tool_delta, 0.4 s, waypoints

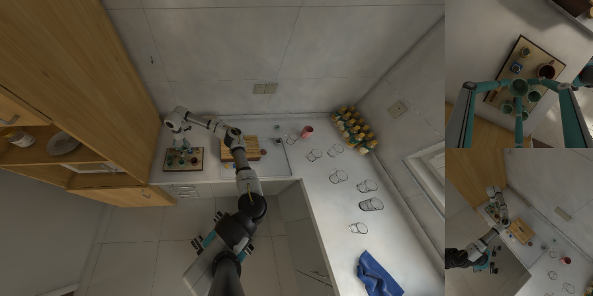R -280 932 563, 0 100 0, 5 0 -100, 42, tips 0 -28 199, 24 14 199, -24 14 199. Base. Head -46 59. Camera 1074, 0 86 51, 100 0 0

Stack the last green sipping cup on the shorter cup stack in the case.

R386521519501500503485t500510498i487492496m514491496 B500500500
